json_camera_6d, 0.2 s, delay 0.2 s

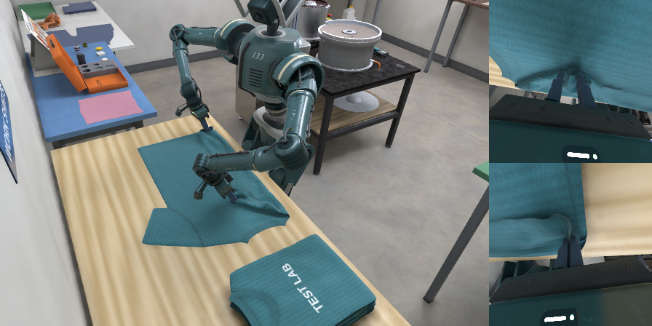R -179 -160 1700, 30 74 60, -48 -42 77, 2. L -48 119 1327, 41 54 73, -49 -55 68, 26. Base. Camera 1751, 2 -79 -61
{"right": {"position": [-0.179, -0.160, 1.700], "rotation": [-0.820, 0.522, -0.234, -0.485, -0.417, 0.769], "gripper": 0.002}, "left": {"position": [-0.048, 0.119, 1.327], "rotation": [-0.773, 0.633, -0.043, -0.489, -0.550, 0.678], "gripper": 0.026}, "base": [0.000, 0.000, 0.000]}

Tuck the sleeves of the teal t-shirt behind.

{"right": {"position": [-0.182, -0.164, 1.704], "rotation": [-0.810, 0.530, -0.250, -0.487, -0.371, 0.791], "gripper": 0.000}, "left": {"position": [-0.043, 0.107, 1.318], "rotation": [-0.805, 0.585, -0.104, -0.487, -0.550, 0.678], "gripper": 0.032}, "base": [0.000, 0.000, 0.000]}
